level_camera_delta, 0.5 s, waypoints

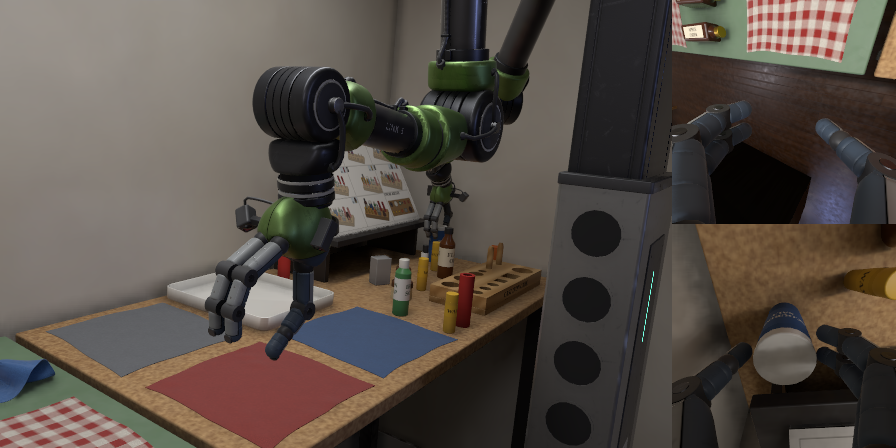R 326 333 1726, 0 100 0, -59 0 -80, 60, tips 0 -39 145, 12 38 147, -12 38 147. L -69 223 558, -32 86 -40, 53 52 67, 60, tips 0 39 145, 12 -38 146, -12 -38 146. Base. Camera 1226, 1 19 98, 100 -6 0

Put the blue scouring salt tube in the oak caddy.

R500502499500499499491t500504500i500495500m500495500 L500500500500500500501t500500500i500500500m500500500 B500500500
